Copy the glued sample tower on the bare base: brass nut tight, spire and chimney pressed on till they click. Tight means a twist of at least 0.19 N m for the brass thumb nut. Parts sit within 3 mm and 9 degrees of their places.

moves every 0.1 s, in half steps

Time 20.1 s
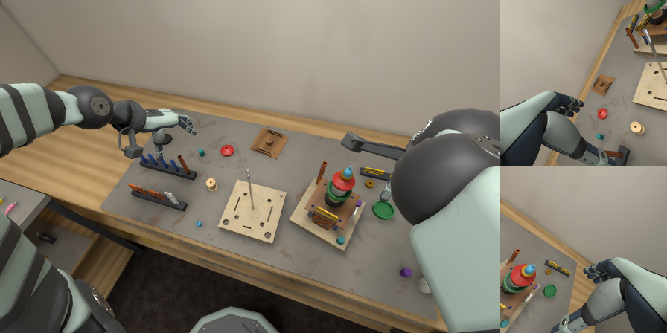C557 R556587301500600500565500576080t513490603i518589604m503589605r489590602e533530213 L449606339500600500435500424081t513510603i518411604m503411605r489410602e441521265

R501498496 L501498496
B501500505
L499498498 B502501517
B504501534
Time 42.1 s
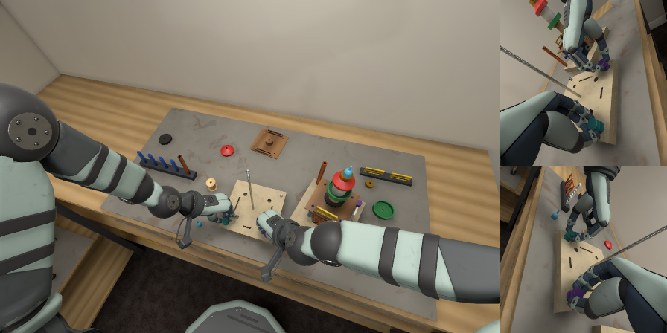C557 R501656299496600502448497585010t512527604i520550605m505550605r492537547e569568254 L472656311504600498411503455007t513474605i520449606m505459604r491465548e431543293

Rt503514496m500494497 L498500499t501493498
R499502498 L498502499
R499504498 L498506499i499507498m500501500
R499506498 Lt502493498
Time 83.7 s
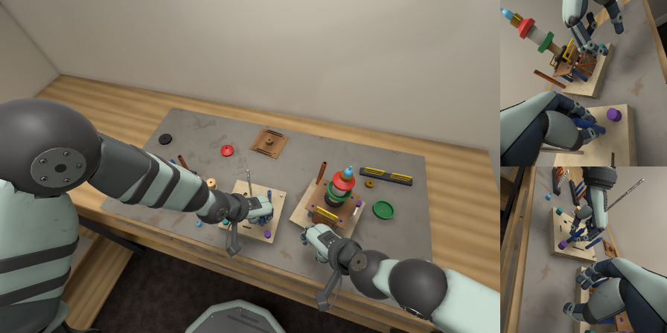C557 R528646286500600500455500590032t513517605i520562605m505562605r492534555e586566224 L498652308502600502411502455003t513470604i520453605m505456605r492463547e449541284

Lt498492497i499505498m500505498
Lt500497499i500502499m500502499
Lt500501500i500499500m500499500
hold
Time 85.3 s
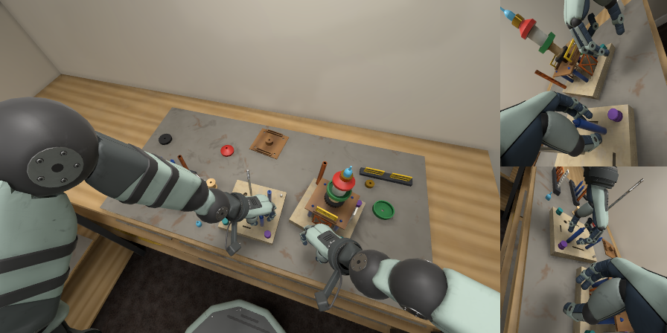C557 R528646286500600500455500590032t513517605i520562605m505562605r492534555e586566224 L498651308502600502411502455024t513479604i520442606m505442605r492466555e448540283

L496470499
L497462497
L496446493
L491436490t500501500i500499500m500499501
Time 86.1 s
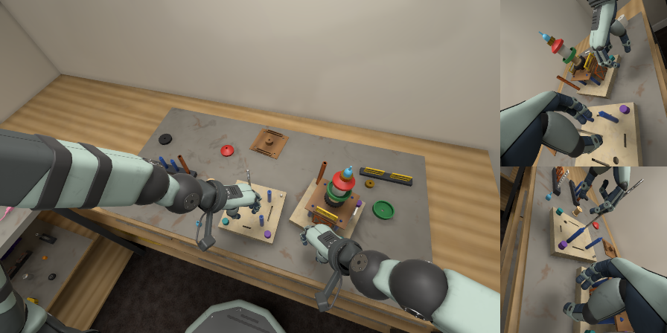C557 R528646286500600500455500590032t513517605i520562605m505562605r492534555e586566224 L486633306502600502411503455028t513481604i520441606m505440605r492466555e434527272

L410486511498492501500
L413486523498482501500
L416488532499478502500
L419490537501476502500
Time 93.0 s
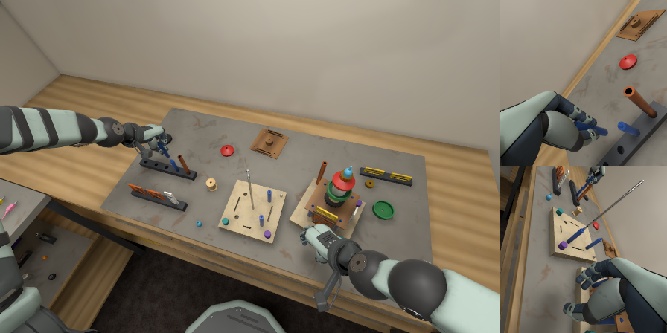C557 R528646286500600500455500590032t513517605i520562605m505562605r492534555e586566224 L423640365500600500463500407004t513472604i520457606m505453605r492464547e403543293

L567480554501524502500
L571486530502528499500
L574490504502532499500
L578496482500536500500
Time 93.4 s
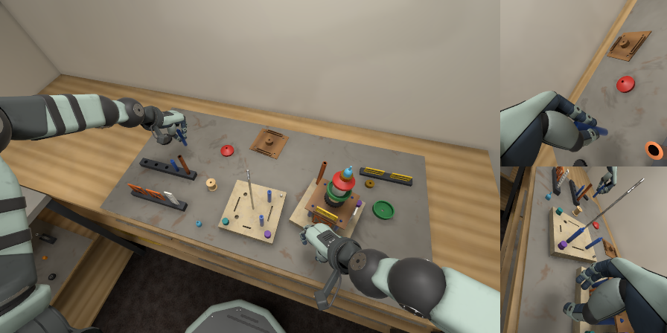C557 R528646287500600500455500590032t513517605i520562605m505562605r492534555e586566224 L438637372499600500445500416004t513472604i520457606m505453605r492463547e410546297

L582500468500538500500
L585500461499538498500
L585502461499536498500
L584502460500538500500
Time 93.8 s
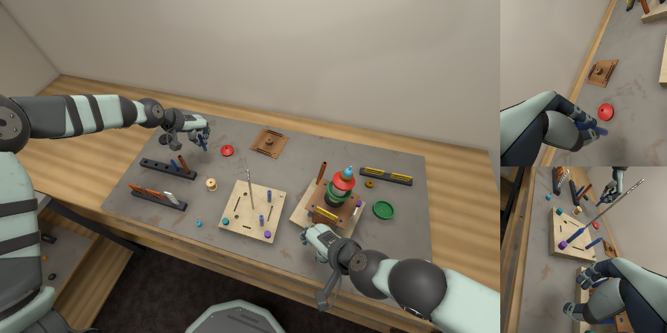C557 R528646286500600500455500590032t513517605i520562605m505562605r492534555e586566224 L456637365500600500425500434004t513472604i520457606m505453605r492463547e417546298

L583500456500538500500
L574500452500534500500
L563502451499528498500
L551504446499522498500
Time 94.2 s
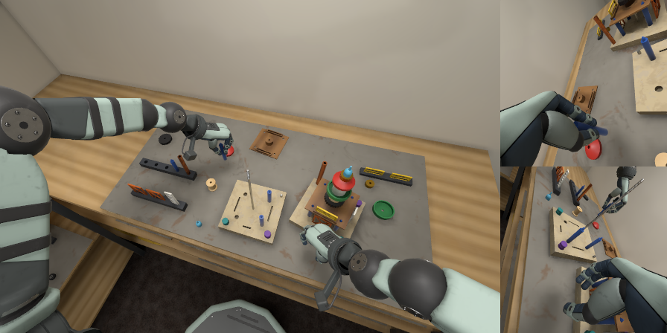C557 R528646286500600500455500590032t513517605i520562605m505562605r492534555e586566224 L472638356500600500411500455004t513472604i520457606m505453605r492463547e423546297

L539504441499516498500i500499499m499505497
L533504439502514499500
L530508437500512500500
L530510437500512500500
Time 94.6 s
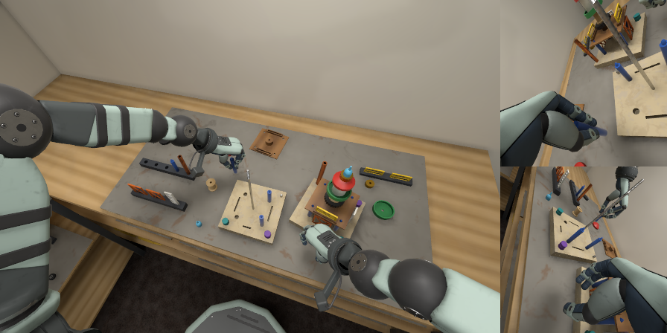C557 R528646286500600500455500590032t513517605i520562605m505562605r492534555e586566224 L480640343500600500406500465003t513472604i520457606m505454605r492463547e428543294

L527512440499512498500
L520516453499510498500i500499499m500504498
L515522467
L509526479
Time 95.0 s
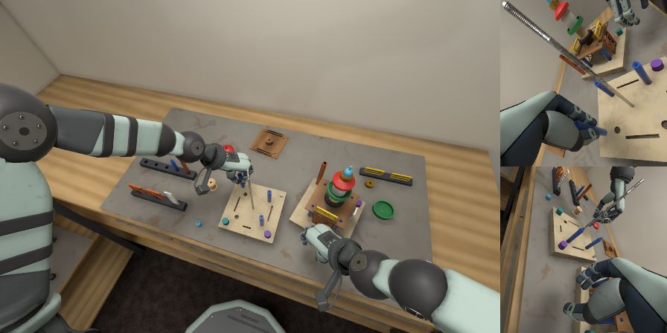C557 R528646286500600500455500590032t513517605i520562605m505562605r492534555e586566224 L485643333501600500404501471003t513471604i520457606m504454605r492463547e431543293

L504524486
L502518491
L500512494t500490497i500499499
L499506496
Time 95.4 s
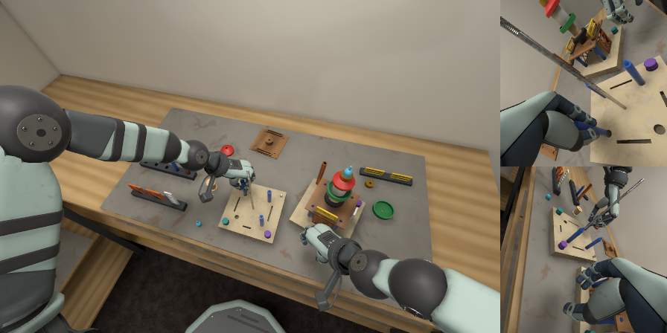C557 R528646286500600500455500590032t513517605i520562605m505562605r492534555e586566224 L486647331501600500404501471003t513471604i519457606m504454605r492463547e433545294

hold
hold
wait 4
L496500499
hold
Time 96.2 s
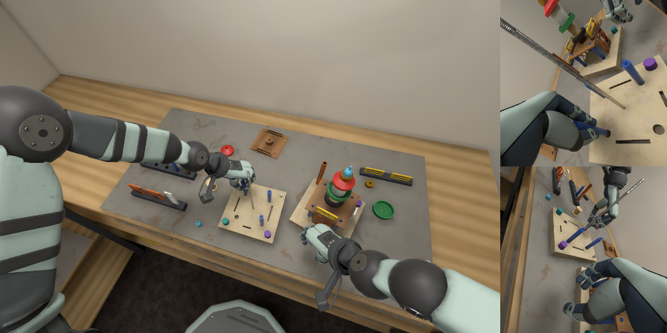C557 R528646286500600500455500590032t513517605i520562605m505562605r492534555e586566224 L486648331501600500404501471003t513471604i519457606m504453605r492463547e433545294

hold
hold
L499500498499500502500
L499502498
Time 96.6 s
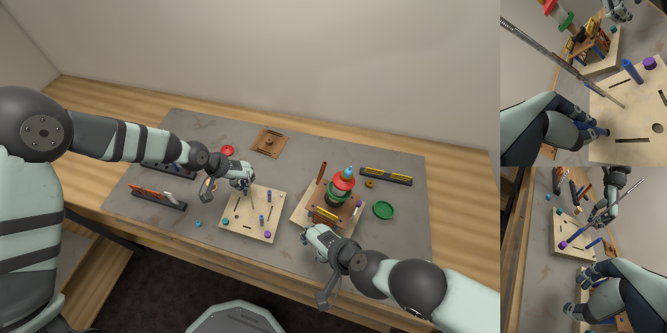C557 R528646286500600500455500590032t513517605i520562605m505562605r492534555e586566224 L486648331500600500404500471003t513471604i519457606m504453605r492463547e433545294

L501504498499502502500
L499504496499500502500
L499502496499500502500
hold
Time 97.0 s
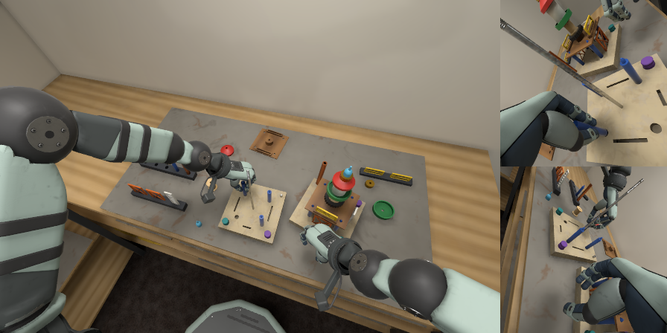C557 R528646286500600500455500590032t513517605i520562605m505562605r492534555e586566224 L486649331498600499404498471003t513471604i520457606m504453605r492463547e434545294

Lt499490497i500500499m500504499
hold
hold
hold
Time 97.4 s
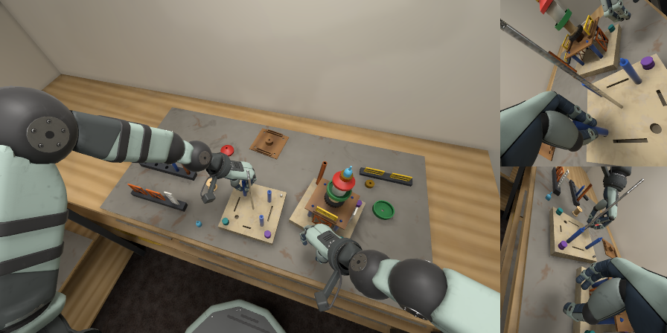C557 R528646286500600500455500590032t513517605i520562605m505562605r492534555e586566224 L486649331498600499404498471003t512470604i519458606m505452606r492463547e434545294

L498498501i500499499m500506497
hold
hold
L499498498
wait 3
L498500501t501491497i500499499
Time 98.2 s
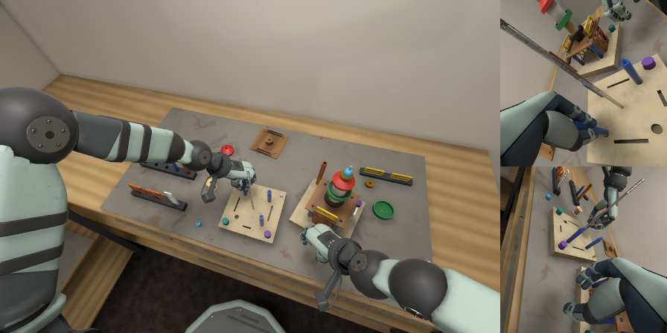C557 R528646286500600500455500590032t513517605i520562605m505562605r492534555e586566224 L486649331498600499404498471003t512470604i519458606m505452606r492463547e434545294

L500502500
hold
hold
hold
L498500501
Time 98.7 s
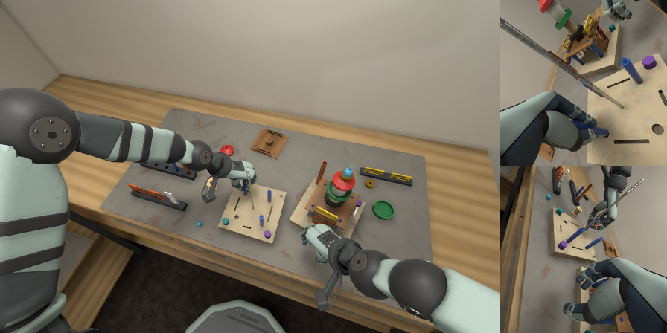C557 R528646286500600500455500590032t513517605i520562605m505562605r492534555e586566224 L486649331498600499404498471003t512470604i519458606m505452606r492463547e434546295

hold
L500498500
L499498498
hold
L497502497
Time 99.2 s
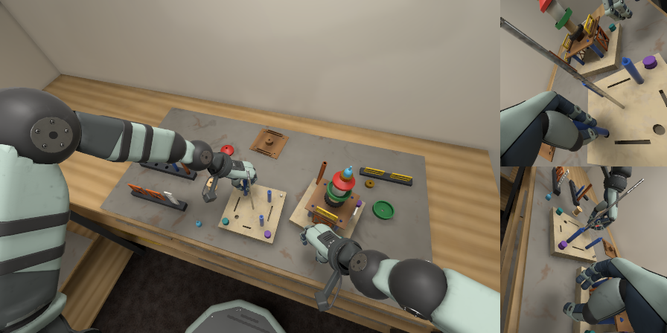C557 R528646286500600500455500590032t513517605i520562605m505562605r492534555e586566224 L487649332498600499404498471003t512470604i519458606m505452606r492463547e434546295

hold
L497502497
Lt502490496i500499499m500507496
Lt502489496i500500499m500508496
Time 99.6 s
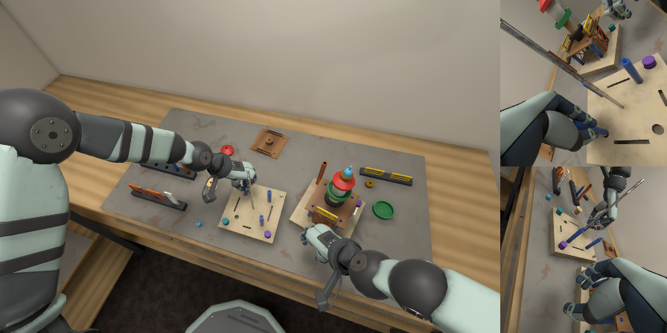C557 R528646286500600500455500590032t513517605i520562605m505562605r492534555e586566224 L487649331498600499404498471002t512470604i519458606m505453605r492463547e434546295

Lt502487495i500501498
hold
L498500499
L498498501t500489496
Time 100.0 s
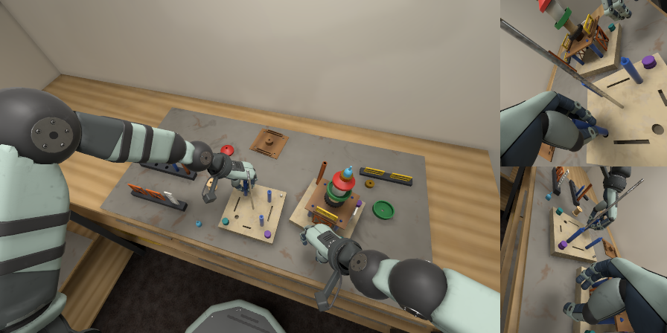C557 R528646286500600500455500590032t513517605i520562605m505562605r492534555e586566224 L487650331498600499404498471002t514469603i520456605m505452605r492463547e434546295

hold
L496498501
hold
hold
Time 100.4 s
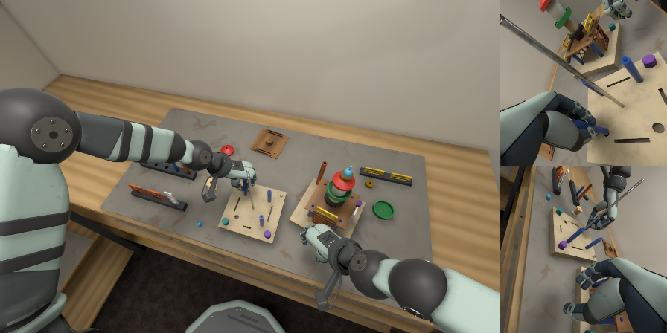C557 R528646286500600500455500590032t513517605i520562605m505562605r492534555e586566224 L486649332498600499404498471002t514469603i520456605m505452605r492463547e434546295

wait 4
L498500499
L498502499t498490496m500509495
hold
hold
L498498499t499486495i499504499m500511495
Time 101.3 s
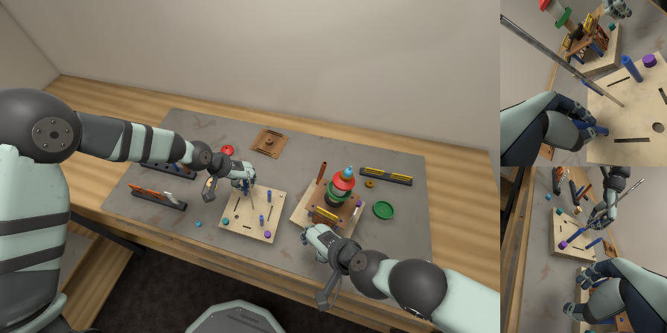C557 R528646286500600500455500590032t513517605i520562605m505562605r492534555e586566224 L486650332498600499404498471002t514469603i520456605m505452605r492463547e434546295

L498494499t501477490i498508497m499515492
L498492499t501474487i497510496m499517490
Lt501473486i497511495m498519488
L498496499i497510496m497520488
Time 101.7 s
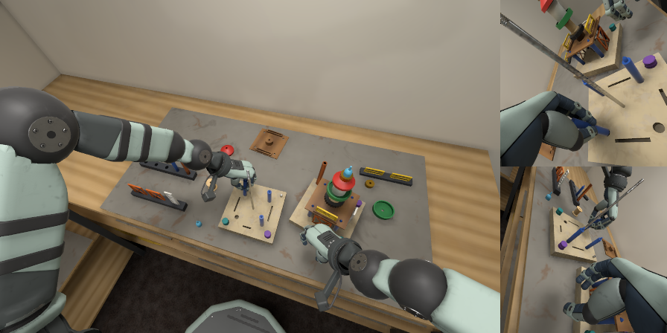C557 R528646286500600500455500590032t513517605i520562605m505562605r492534555e586566224 L486649332498600499404498471000t514467603i520458604m505452606r492463547e434546295

Lt501475487
Lt501478488i496510495m500520489
hold
hold
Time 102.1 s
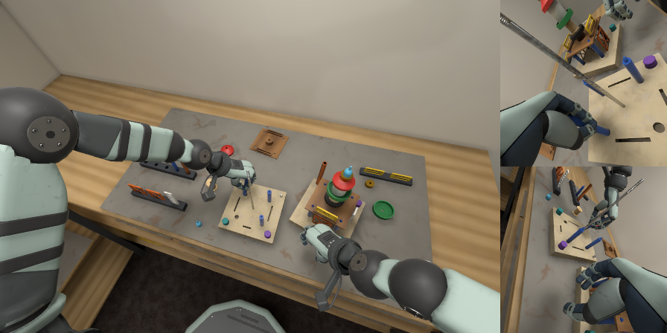C557 R528646286500600500455500590032t513517605i520562605m505562605r492534555e586566224 L486649332498600499404498471000t514465602i519461603m504451606r492463547e434545295

L500502500
L501504502t500479489m500521487
L501504502
L498504501
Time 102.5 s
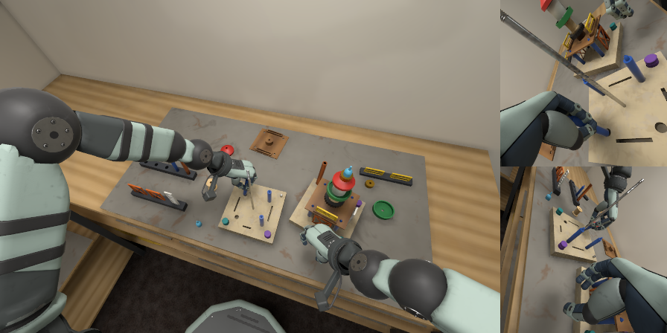C557 R528646286500600500455500590032t513517605i520562605m505562605r492534555e586566224 L486649333498600499404498471000t514465602i519461603m504451606r492463547e434546295

L498504499
hold
hold
L498502501
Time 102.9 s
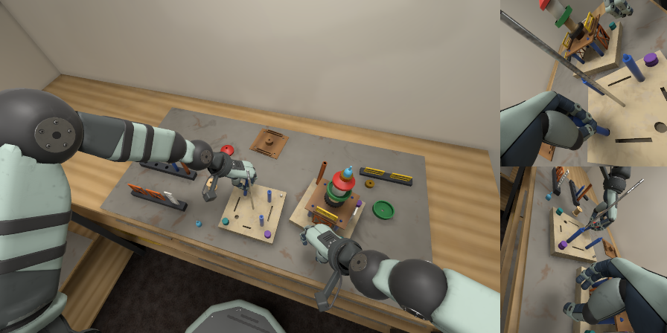C557 R528646286500600500455500590032t513517605i520562605m505562605r492534555e586566224 L486650332498600499404498471000t514465602i519461603m504451606r492463547e434547296

hold
Lt499479489m500522486
hold
hold
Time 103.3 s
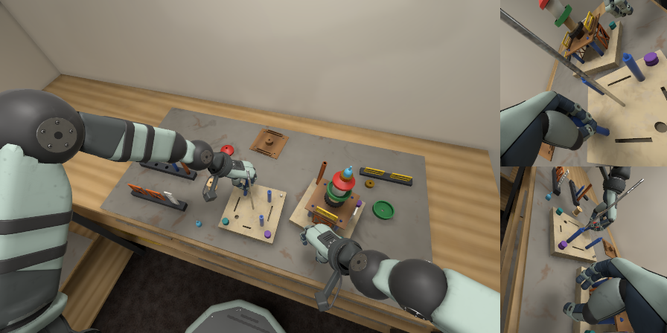C557 R528646286500600500455500590032t513517605i520562605m505562605r492534555e586566224 L487650333498600498404498471000t514465602i519461603m504451606r492463547e434547296

L497498497503500497500
L496498495509500493500
L494498493510500491500
L492498494512500490500t499480490
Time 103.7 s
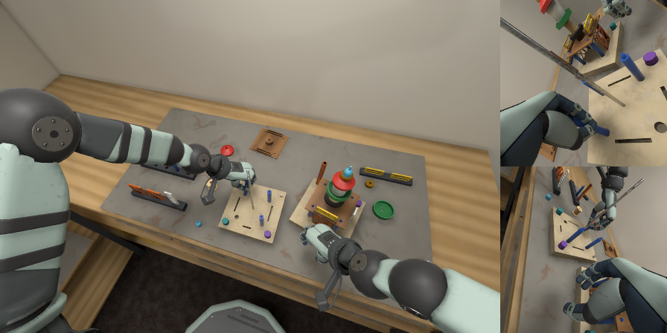C557 R528646286500600500455500590032t513517605i520562605m505562605r492534555e586566224 L486650332502600503404503471000t513465602i519461603m504451606r492463547e433546296

L492500494512500490500
L492500492509500489500m500523485
L492502494509500489500
L492502494512500490500
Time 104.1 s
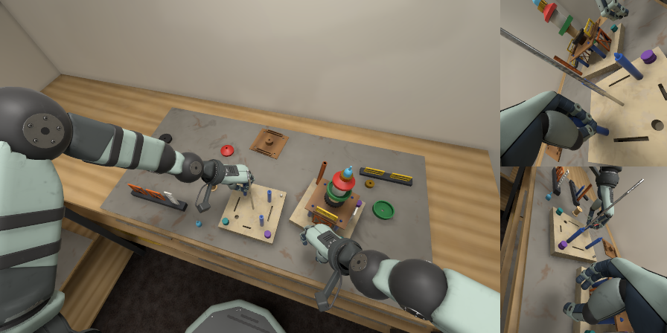C557 R528646286500600500455500590032t513517605i520562605m505562605r492534555e586566224 L485650331510599510405512472000t513465603i519462603m504451606r492463547e430547297

L493500496510500491500e480510510
L495500497510500491500e478512510
L495500497508500492500e486510510
L495502497e492508509
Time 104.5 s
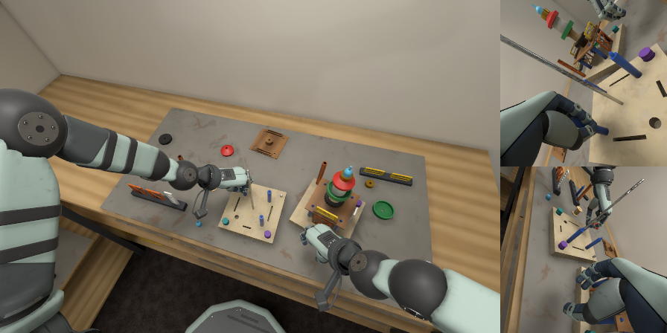C557 R528646286500600500455500590032t513517605i520562605m505562605r492534555e586566224 L484651331516597517406520473000t513466603i519462603m504451606r492463547e426548298

L498502499503500497500
L499504498502500499500
hold
L498500501
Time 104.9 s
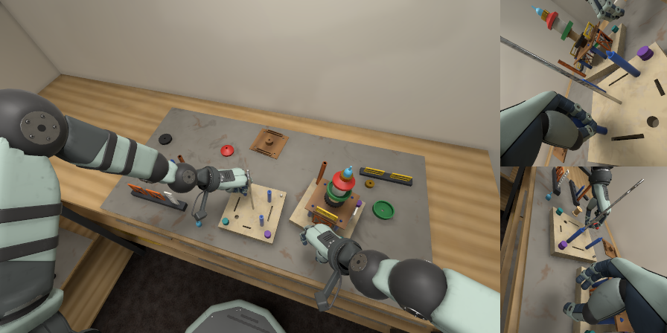C557 R528646286500600500455500590032t513517605i520562605m505562605r492534555e586566224 L484651331516597518406521473000t513466603i519462603m504451606r492463547e426549299

hold
Lt499480490m499523484
Lt498483492i498507496m500520487
L498500499t497488495i499504498m500518489
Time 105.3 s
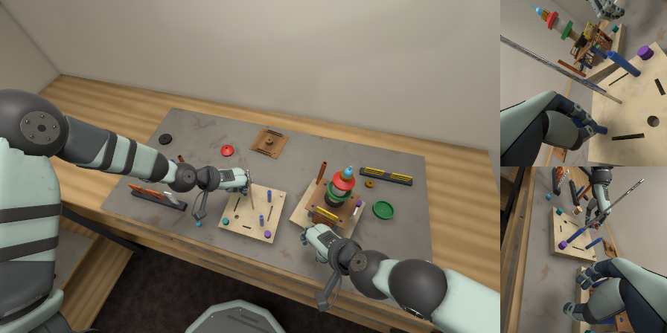C557 R528646286500600500455500590032t513517605i520562605m505562605r492534555e586566224 L484651331516597518406521473000t512466603i519463603m505451606r492463547e426549299

L499502498t497492497i499502499m499516490
L499504496t497494498i499500500m500514492
L499506496t499497499i500497501m499510495
L499506496t503496499i502493503
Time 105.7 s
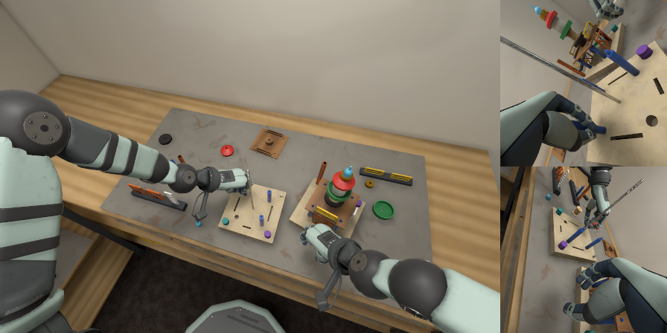C557 R528646286500600500455500590032t513517605i520562605m505562605r492534555e586566224 L484652331516597518406521473000t509469604i517466601m507450606r492463547e426550300

L499504498t504496499i502492504m497509496
hold
Lt501498499i501497501m500507497
Lt500499500i500499500m500502499
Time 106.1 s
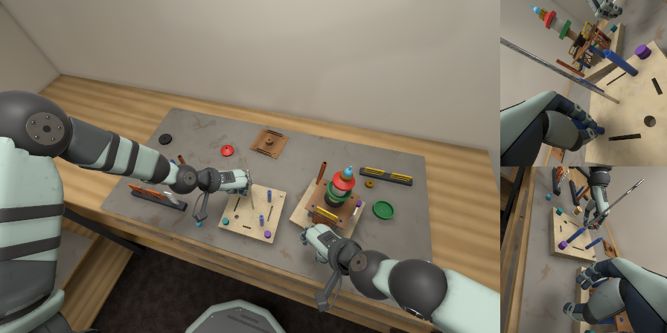C557 R528646286500600500455500590032t513517605i520562605m505562605r492534555e586566224 L485653330516597518406521473000t511469604i518463603m504450606r492463547e426550300

Lt499500500i500500499m501500500
Lt499501500m500499500
Li500499500
L499500498t500502500i500498500m500499499
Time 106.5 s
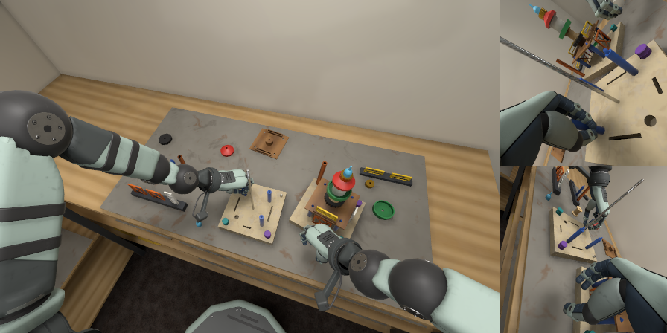C557 R528646286500600500455500590032t513517605i520562605m505562605r492534555e586566224 L485653331516597518406521473002t511470604i518463602m505448607r492463547e426550300

Lt500503500i501496500m500497499
Lt501507500i502489501m500494499r500501502
Lt501510501i503479503m500491499r500501504
Li500476502r500501504
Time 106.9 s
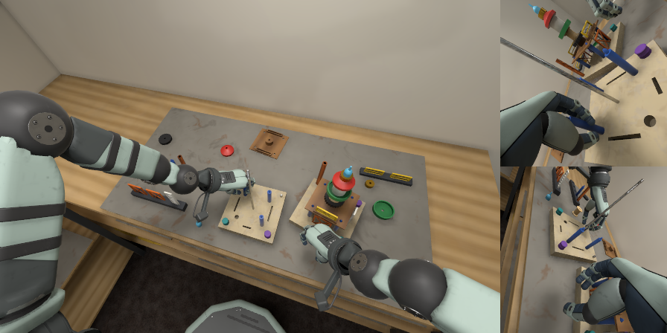C557 R528646286500600500455500590032t513517605i520562605m505562605r492534555e586566224 L485653331516597518406521473016t511476604i520453603m505442605r492464549e426550300

Lt501505501i499481502m501497500r500501505
Li499495501r500501504
Li500503501m500501500r500501504
Lm500501500
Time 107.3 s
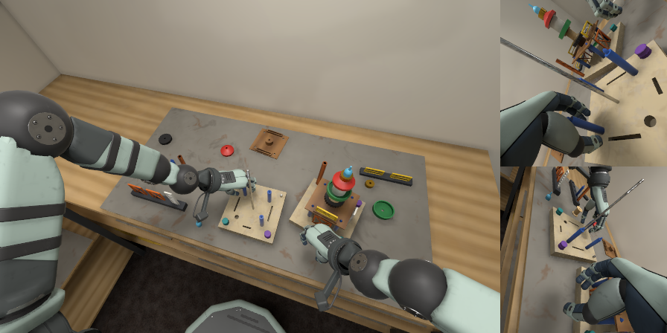C557 R528646286500600500455500590032t513517605i520562605m505562605r492534555e586566224 L485653331516597518406521473030t512481605i520438605m506439605r492466554e426550300

hold
Lm500501500
hold
L498498499
L498488499
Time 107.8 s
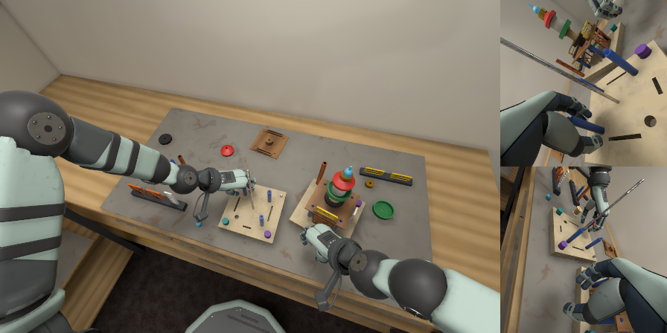C557 R528646286500600500455500590032t513517605i520562605m505562605r492534555e586566224 L485653331516597518406521473028t512481605i520440605m505440605r492466555e426550300

L498478499
L498468499
L498460499
L498450501
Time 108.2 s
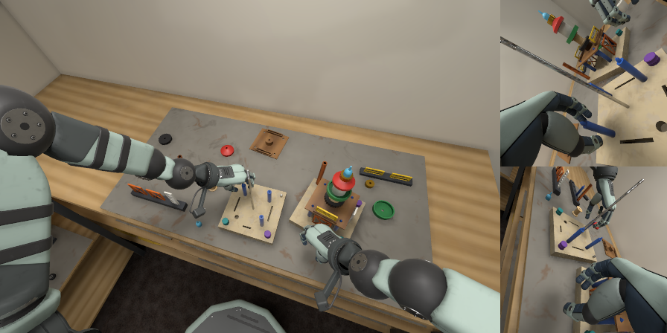C557 R528646286500600500455500590032t513517605i520562605m505562605r492534555e586566224 L485647331516597518406521473028t512481605i520440605m505440605r492466555e425546297

L495442504
L486438508498496501500
L473440514496492501500t501501500i500499500m500499500
L460454526492482502500i500498500m500498500
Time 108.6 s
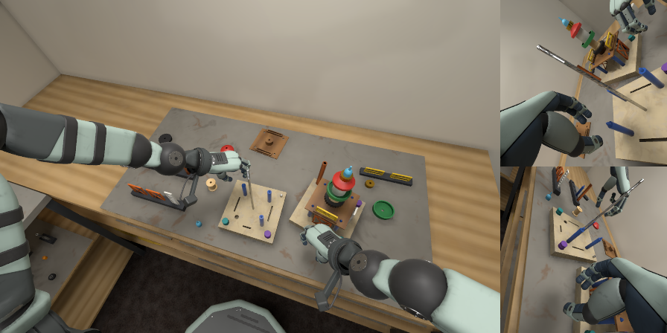C557 R528646286500600500455500590032t513517605i520562605m505562605r492534555e586566224 L481633333515597517407520469029t512482605i520440605m505440605r492466555e421538290

L450468537489474505500i500499500m500499500
L443476541488470508500t500502500i500498500m500498500
L435476541486468508500t500501500i500499500m500499500
L433474542485466506500t500503500i500497500m500497500
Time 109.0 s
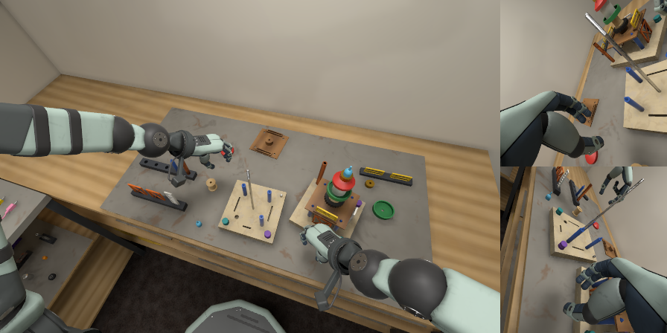C557 R528646286500600500455500590032t513517605i520562605m505562605r492534555e586566224 L468628342507599510416511447032t513483605i520438605m505438605r492466555e417534285

L435476541487466506500t500501500i500499500m500499500
L434482539488468508500t500504500i500497500m500497500
L433486534488468508500t500501500i500499500m500499500
L431492528491466505500t500504500i500496500m500496500
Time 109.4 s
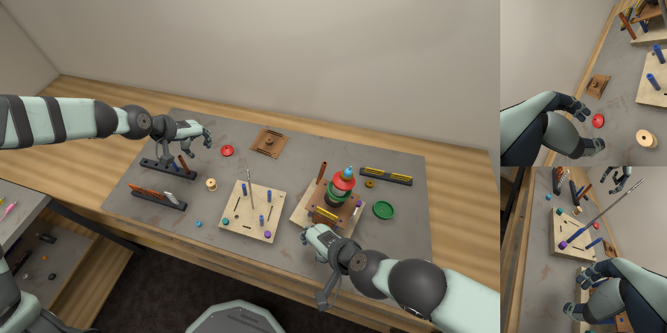C557 R528646286500600500455500590032t513517605i520562605m505562605r492534555e586566224 L455625350501600502430502428037t512486605i520436605m505436605r492466555e415532283

L430496524496466501500t500501500i500499500m500499500
L426500519500466500500t500504500i500496500m500496500
L425504515501464502500t500501500i500499500m500499500
L424510511501464502500t500504500i500496500m500496500
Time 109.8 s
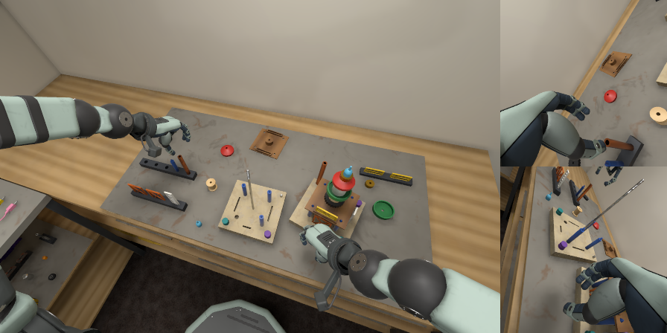C557 R528646286500600500455500590032t513517605i520562605m505562605r492534555e586566224 L439626354500600501451501413043t512488605i520433605m505433605r492466555e411531281

L428514510500466500500t500501500i500499500m500499500
L440512507500472500500t500504500i500496500m500496500
L455508504500480500500t500507500i500494500m500494500
L475502501500488500500i500493500m500494500
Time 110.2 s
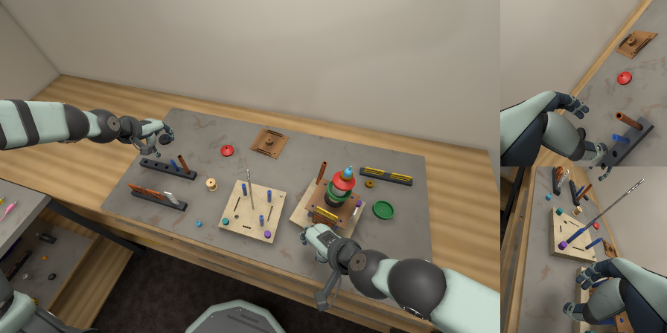C557 R528646286500600500455500590032t513517605i520562605m505562605r492534555e586566224 L428628356501600501468501405054t512494605i520427605m505427605r492466555e408532281

hold
L499498498i500498500m500498500
hold
hold
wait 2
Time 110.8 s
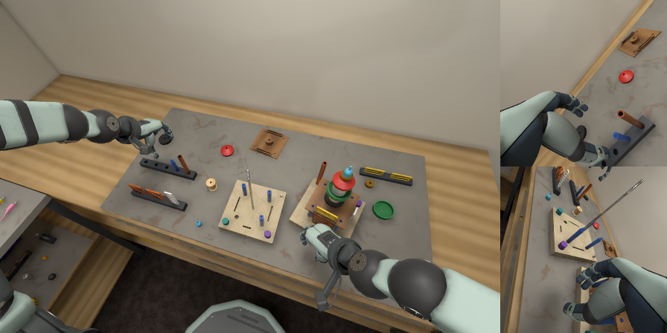C557 R528646286500600500455500590032t513517605i520562605m505562605r492534555e586566224 L428628356500600501469501405060t512496605i520424605m506425605r492466555e408532281

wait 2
Lt501501500i500499500m500501500
L499500498t500504500i498496500m499511497
Lt500508500i495491500m499529484
Lt500512499i495489499m499535468
Lt500510498i495492498m500526465
